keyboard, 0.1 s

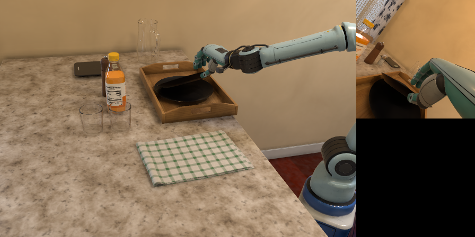R 108 536 1304, -35 80 48, -49 -59 63, 23, tips 17 31 149, 26 72 149, 5 72 149, -15 74 144, -32 76 130. Camera 693, 2 51 86, 100 -4 0

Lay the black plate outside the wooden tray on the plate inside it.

> d2 f13 s3 x17
